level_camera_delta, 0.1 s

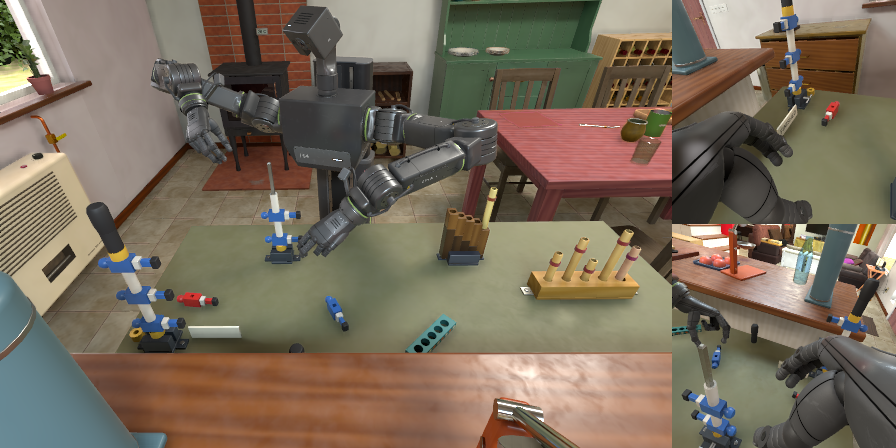R -276 340 788, 49 87 -2, -5 1 -100, 47, tips 13 9 105, 20 69 105, 6 69 105, -8 34 55, -18 33 50. L -63 486 613, -38 85 36, 70 1 72, 43, tips 12 -11 104, 20 -67 105, 5 -67 105, -8 -34 55, -18 -33 50. Base. Camera 643, -1 58 82, 100 3 0

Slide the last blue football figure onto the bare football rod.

R500500500500500500499t500501499i500500499m500500500r500500500l500500499 L530530450498519498499t500500500i500500500m500501500r500500500l500500500 B500500500
